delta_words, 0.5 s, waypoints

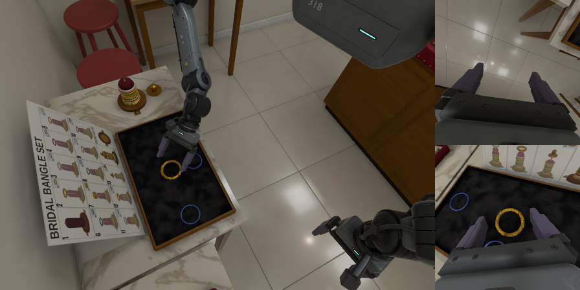R -117 766 364, -40 66 -63, -84 0 54, 88. L 302 600 67, -5 100 1, -59 -3 81, 94. Base. Camera 829, 4 87 49, 100 -5 0

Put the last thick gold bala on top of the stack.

R left 7 down 38 near 13 tipaway 0 L right 0 B500500500
